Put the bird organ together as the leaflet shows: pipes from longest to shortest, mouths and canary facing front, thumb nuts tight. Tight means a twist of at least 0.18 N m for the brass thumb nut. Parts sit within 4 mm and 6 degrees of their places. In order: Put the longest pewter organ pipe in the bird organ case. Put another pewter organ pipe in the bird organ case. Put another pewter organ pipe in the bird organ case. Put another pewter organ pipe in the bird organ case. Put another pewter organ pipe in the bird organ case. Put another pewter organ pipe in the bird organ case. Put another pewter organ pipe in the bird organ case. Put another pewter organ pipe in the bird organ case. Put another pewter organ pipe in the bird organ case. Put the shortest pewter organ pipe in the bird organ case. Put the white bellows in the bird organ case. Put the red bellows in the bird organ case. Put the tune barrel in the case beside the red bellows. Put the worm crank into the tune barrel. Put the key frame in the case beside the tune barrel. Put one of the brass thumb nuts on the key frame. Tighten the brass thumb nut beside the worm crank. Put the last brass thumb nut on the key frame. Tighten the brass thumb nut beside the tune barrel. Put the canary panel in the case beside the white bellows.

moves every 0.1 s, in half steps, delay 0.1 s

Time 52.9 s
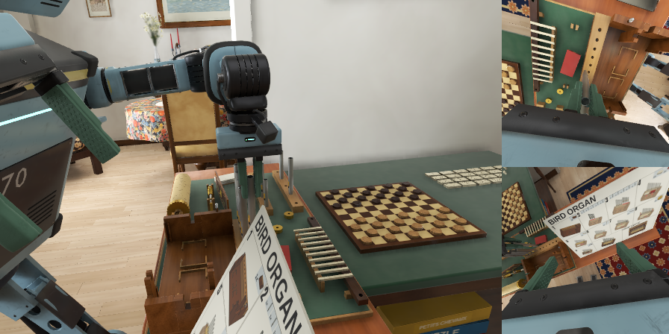C521 R466525306549587507495511401110e402511243 L495568387499600500401499486014e471515461

L488514507
hold
hold
hold
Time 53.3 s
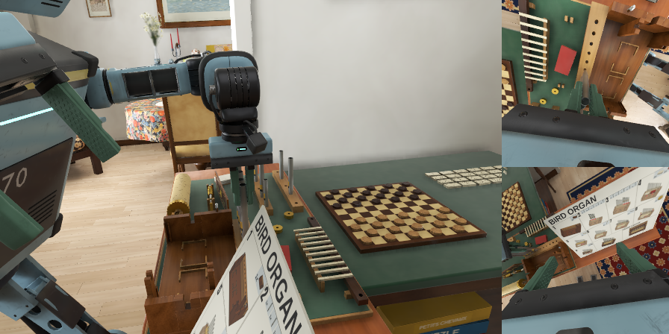C521 R465525306549587507495511401110e402511243 L492572389499600500401499486014e470517464

hold
L500504500
L502508500
L502512500
L502512500
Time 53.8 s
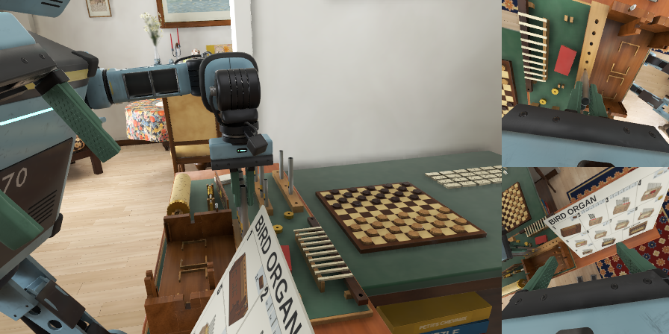C521 R466525306549587507495511401110e402511243 L492573389499600500401499486014e470518464

L500512500
L500512502
L500512500
L500512500
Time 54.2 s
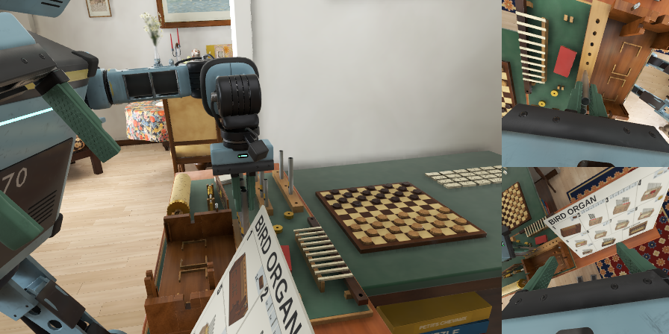C521 R466525306549587507495511401110e402511243 L492576389499600500401499486014e470519464

L500512500
L500510500
L498508502
hold
